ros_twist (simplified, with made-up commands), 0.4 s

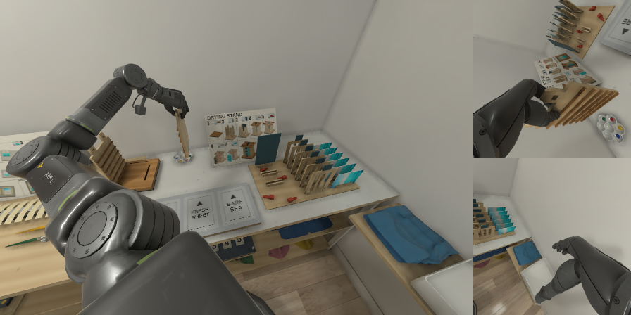R 460 -225 630, 0 0 -100, 100 0 0, 96, tips 15 -12 123, 21 106 124, 4 106 125, -13 107 122, -28 104 102. L 315 689 351, 26 45 -85, -83 55 3, 4, tips 15 -36 125, 24 -55 126, 7 -54 126, -10 -43 56, -22 -41 51. Base. Head 46 42. Camera 49 63 670, 52 53 -67, 72 -70 0

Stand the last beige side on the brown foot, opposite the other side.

right_twist: {linear: {x: -0.005, y: -0.008, z: 0.000}, angular: {x: 0.00, y: 0.00, z: 0.00}}
right_gripper: {position: 0.096}
right_thumb: {thumb_x: 0.000, thumb_y: 0.000, thumb_z: 0.000}
right_index: {index_x: 0.000, index_y: 0.000, index_z: 0.000}
right_middle: {middle_x: 0.000, middle_y: 0.000, middle_z: 0.000}
right_ring: {ring_x: 0.000, ring_y: 0.000, ring_z: 0.000}
right_little: {little_x: 0.000, little_y: 0.000, little_z: 0.000}
left_twist: {linear: {x: -0.005, y: -0.006, z: 0.005}, angular: {x: 0.00, y: 0.00, z: 0.00}}
left_gripper: {position: 0.000}
left_thumb: {thumb_x: 0.000, thumb_y: 0.000, thumb_z: 0.000}
left_index: {index_x: 0.000, index_y: 0.000, index_z: 0.000}
left_middle: {middle_x: 0.000, middle_y: 0.000, middle_z: 0.000}
left_ring: {ring_x: 0.000, ring_y: 0.000, ring_z: 0.000}
left_little: {little_x: 0.000, little_y: 0.000, little_z: 0.000}
cmd_vel: {linear: {x: 0.016, y: 0.025}, angular: {z: 0.126}}
head: {pan: 0.00, tilt: 0.00}
